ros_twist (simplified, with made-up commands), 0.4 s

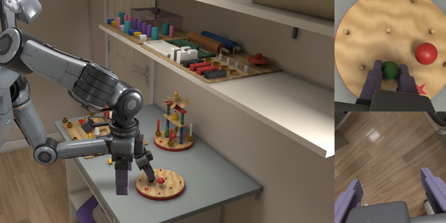R 540 -374 503, 0 0 -100, 0 -100 0, 94. L 597 315 57, 43 6 -90, 12 -99 -1, 27. Base. Camera 617 -1176 1043, 3 91 -41, 100 -1 4

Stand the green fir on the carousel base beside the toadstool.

right_twist: {linear: {x: 0.000, y: 0.000, z: 0.000}, angular: {x: 0.00, y: 0.00, z: 0.00}}
right_gripper: {position: 0.094}
left_twist: {linear: {x: 0.000, y: 0.000, z: 0.000}, angular: {x: 0.00, y: 0.00, z: 0.00}}
left_gripper: {position: 0.041}
cmd_vel: {linear: {x: 0.000, y: 0.000}, angular: {z: 0.000}}
